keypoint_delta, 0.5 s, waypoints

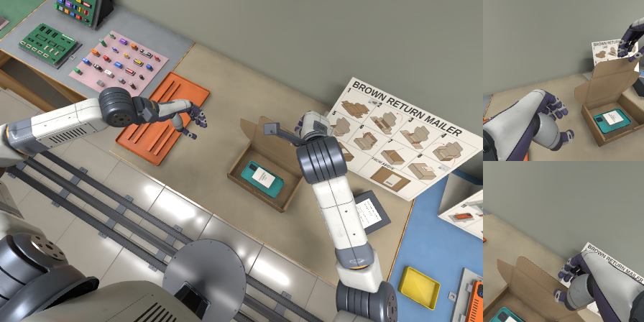R 161 559 253, -10 98 15, 45 -9 89, 22, tips 15 28 124, 21 64 126, 4 64 126, -13 66 122, -28 68 110. L -118 631 301, 47 82 -32, -56 0 -83, 31, tips 15 -24 125, 21 -69 125, 4 -70 126, -13 -71 121, -28 -73 109. Base. Camera 1645, 2 95 31, 100 -2 0

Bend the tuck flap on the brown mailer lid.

R501520498509498520492501487t500508500i500488500m500489499r500488500l500488500 L500500500497500496502500503t500500500i500500500m500499500r500500500l500500500 B500500500
